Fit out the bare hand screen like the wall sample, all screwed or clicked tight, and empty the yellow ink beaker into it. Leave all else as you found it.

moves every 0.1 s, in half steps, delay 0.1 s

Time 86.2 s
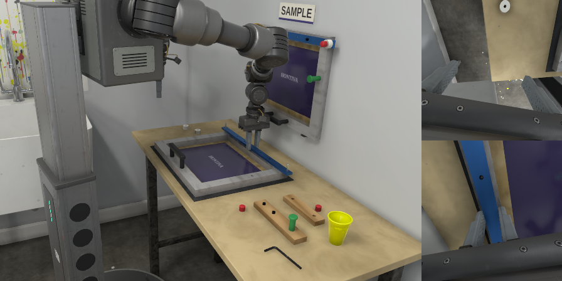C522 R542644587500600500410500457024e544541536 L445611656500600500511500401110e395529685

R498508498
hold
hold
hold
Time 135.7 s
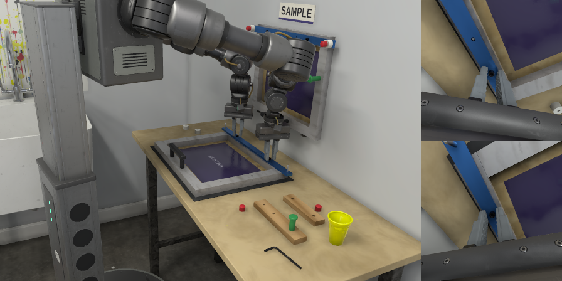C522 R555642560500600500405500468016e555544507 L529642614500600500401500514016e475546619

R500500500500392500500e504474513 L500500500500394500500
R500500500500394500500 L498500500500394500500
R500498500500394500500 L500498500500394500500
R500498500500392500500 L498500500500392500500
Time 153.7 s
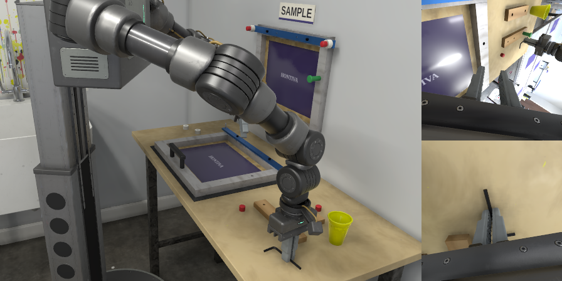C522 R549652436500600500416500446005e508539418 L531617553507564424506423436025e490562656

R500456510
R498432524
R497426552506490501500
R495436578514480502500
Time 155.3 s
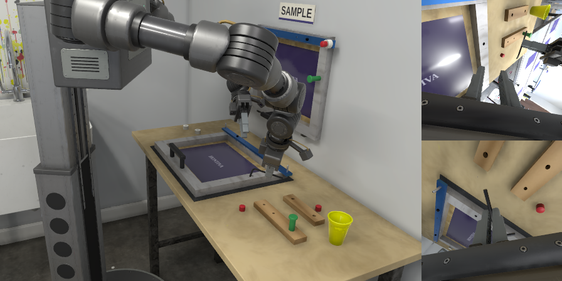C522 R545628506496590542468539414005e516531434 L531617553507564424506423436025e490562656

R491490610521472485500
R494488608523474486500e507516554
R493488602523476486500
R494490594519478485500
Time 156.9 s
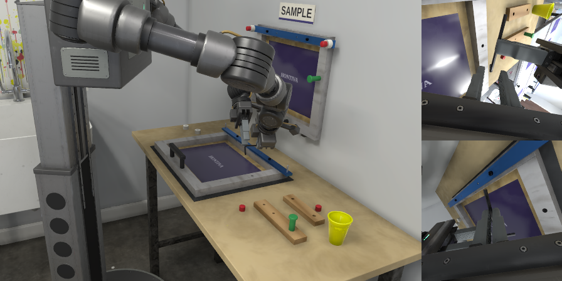C522 R542624547494576564507564424005e519539454 L531622546507564424506423436025e492566650

L500510488
hold
hold
L500500500500500500475
hold
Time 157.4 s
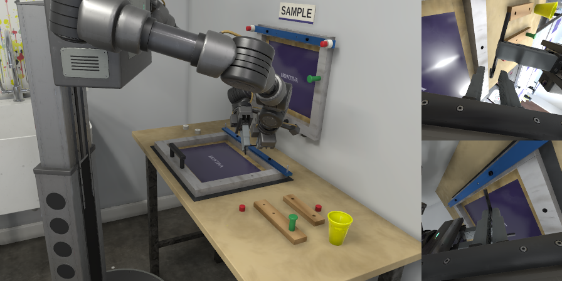C522 R542624547494576564507564424005e519539454 L531625543507564424506423436025e493568647

hold
hold
hold
hold
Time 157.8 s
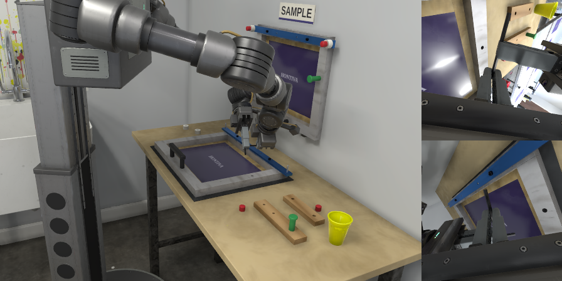C522 R542624547494576564507564424005e519539454 L531625543507564424506423436005e493568647

hold
hold
R500500500500500500515
hold
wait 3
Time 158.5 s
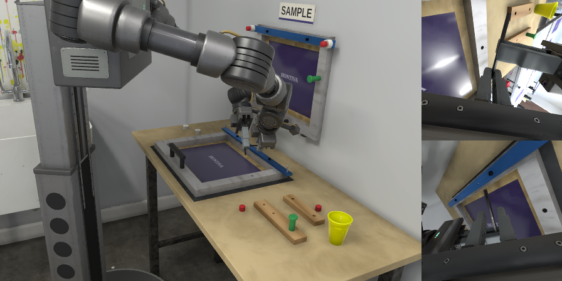C522 R542624547494576564507564424020e519539455 L531625543507564424506423436005e493568647

hold
R497494491500502500480
R492482476498504502500
R487482467490516509500 L506500501505508495500
R483496469481536519500 L517504507513520486500
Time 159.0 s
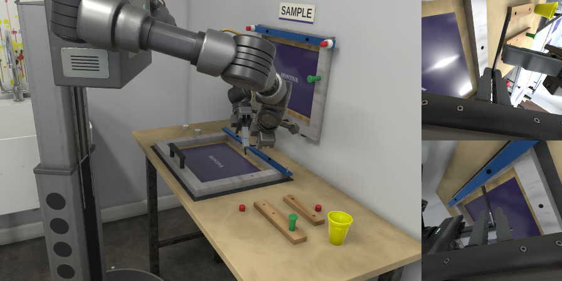C522 R541622543495577563504563423006e519537452 L532625544507564424505424436005e493568647

R476512472474548524500 L529510511524534478500
R471518469467554525500e506486515 L538514517533544473500e570452459
R467520466462554522500 L543516520539550474500
R466520464458554519500 L545516524543550475500
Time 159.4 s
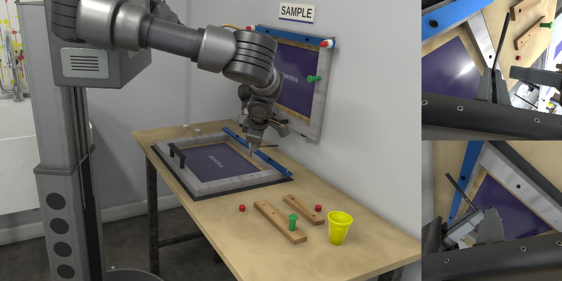C522 R536624537501589546465544417000e519535450 L538627546500577436474438426005e503562642

R464520463457552517500 L545514524546548478500
R464520463453550514500 L545514524550546480500
R469524468456544511500 L547512524554542483500
R474532475462532508500 L547512524553538485500
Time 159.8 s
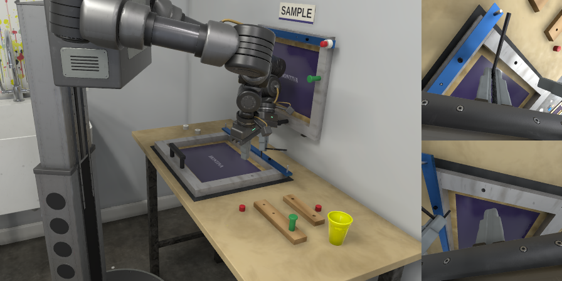C522 R528628529502599515432512428000e520533462 L548631551496594467439471426004e518551626

R481544481475520504500 L539508521547532488500e541456402
R490556490489508502500 L528504515536522492500e527462424
R495560495 L517500509523512496500e517470448
R498550500 L506500503e508484475
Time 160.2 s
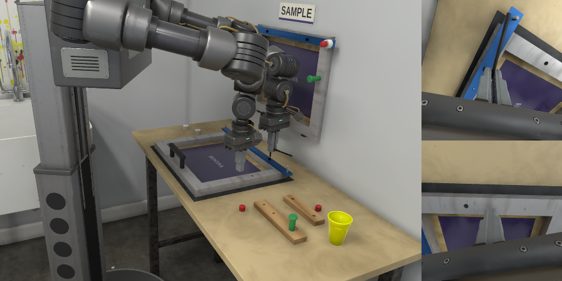C522 R525639526500600500423500436000e518538473 L556632555499600498423498436004e527542606

R500538502 L502500502502500498500
R499530504
R500522502
R500524502500500500500
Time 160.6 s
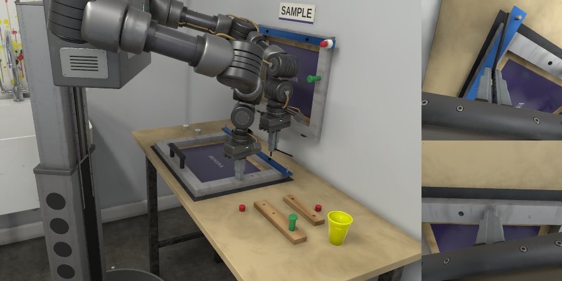C522 R525645525500600500423500436000e517543475 L556632556500600500423501436004e528539603

L504504499
hold
hold
hold
hold
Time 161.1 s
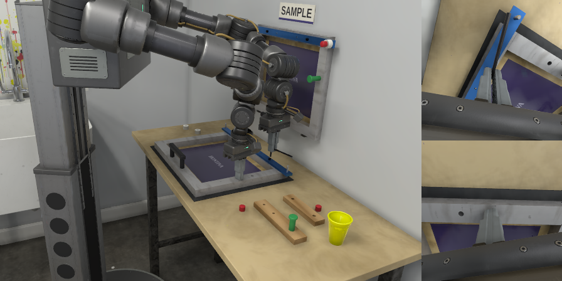C522 R525645525500600500423500436000e517543475 L556632555500600500423500436004e528540603

L506504503
hold
hold
hold
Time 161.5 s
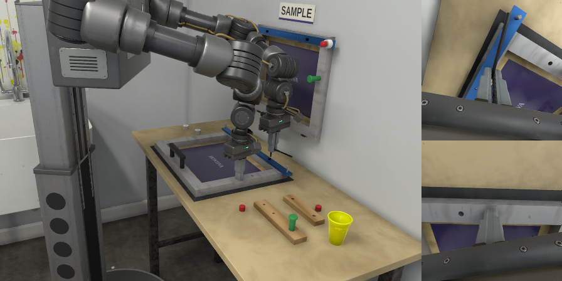C522 R525645525500600500423500436000e517543475 L556632556500600500423500436004e527540603

L504508511
L503514519
L501514516
L503512509
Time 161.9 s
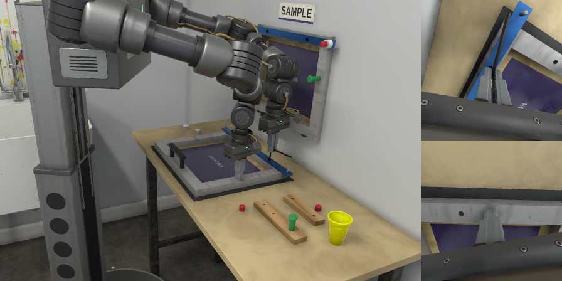C522 R525645525500600500423500436000e517543475 L556634558500600500423500436004e527541604

L504512503
L504514501
hold
hold
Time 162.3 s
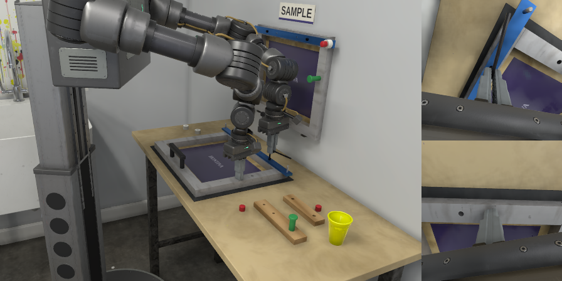C522 R525645525500600500423500436000e517543475 L556635559500600501423501436005e527541605

L504504501498500502500
L504500501
L504498501
L504498499
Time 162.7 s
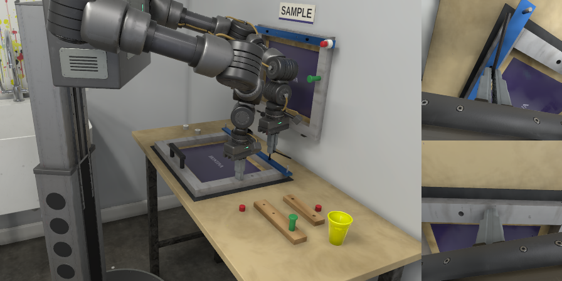C522 R525645525500600500423500436000e517543475 L556635559500600500423500436004e527542605

L504502499
L504508501
L504510501
L504510501
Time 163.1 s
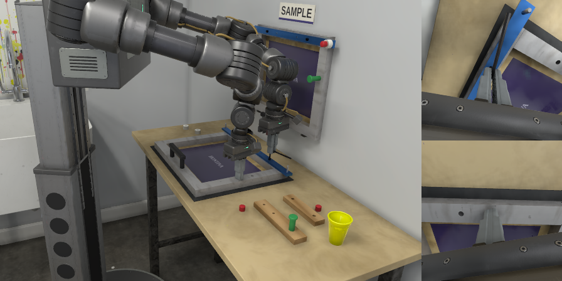C522 R525645525500600500423500436000e517543475 L556635558500600500423500436005e527542605

L504510501
hold
hold
L502510500500516500500
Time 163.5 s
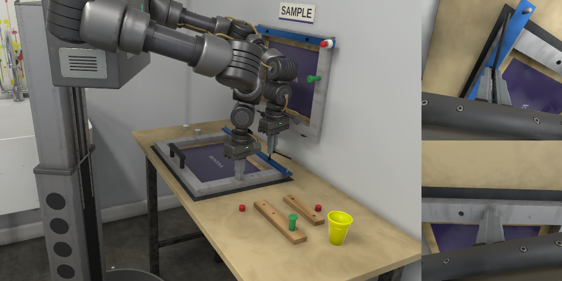C522 R525645525500600500423500436000e517543475 L556636558500600500423500436004e527542605

L502510500500532500500
L502510500500540502500
L502510500500540502500
L502510500500540500500
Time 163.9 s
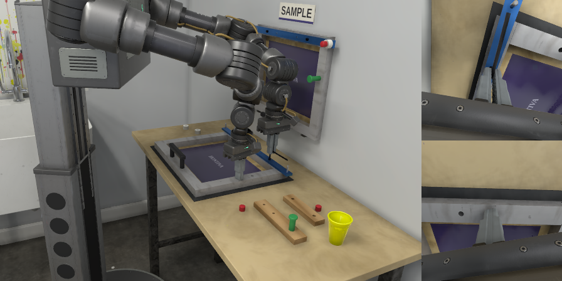C522 R525645525500600500423500436000e517543475 L555636558500600500411500455004e527541604

L502510500500538500500
L502510500500522502500
L504510501500508502500
hold
